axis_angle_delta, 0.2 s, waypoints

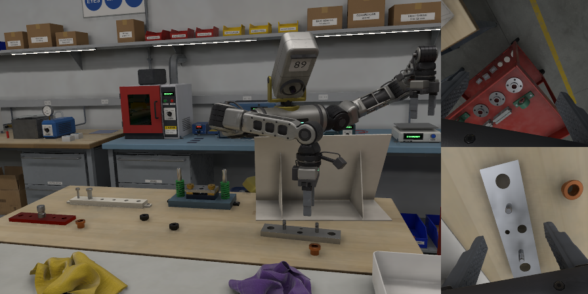R 544 -177 93, 0 0 -100, 82 -57 0, 72. L 335 395 297, 0 0 -100, -33 95 0, 110. Base. Camera 1454 -684 467, -95 27 -19, 28 96 -4

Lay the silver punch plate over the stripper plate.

right position: -0.4 0.1 -2.1; rotation: -0.30 0.21 0.93 0.8
left position: 0.0 0.0 0.0; rotation: -0.74 -0.41 -0.54 0.3
base: 0.0 0.0 0.1
